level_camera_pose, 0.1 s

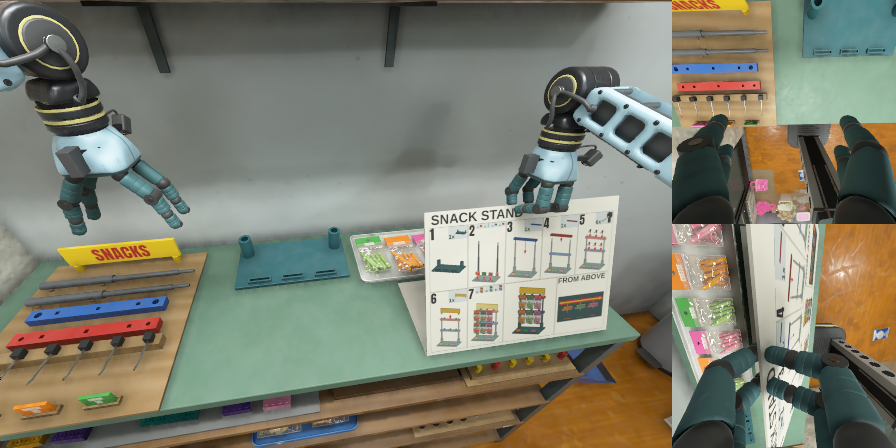R 376 320 431, 0 99 -14, 15 -14 -98, 0, tips 19 -18 132, 19 -10 114, -19 -11 115, -19 -19 134. L -308 249 334, 0 100 0, 99 0 12, 112, tips 19 66 131, 19 -66 131, -19 -66 131, -19 66 131. Base. Head -7 38. Camera 575, 0 62 79, 100 0 0
R594580358500599486515486402000t500500500i500500500m500500500r500500500 L423562334500600500599500512112t500500500i500500500m500500500r500500500 B500500500 E500500

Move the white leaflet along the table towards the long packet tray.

R594581358500599486515486402000t500518492i500492496m500493494r500512497
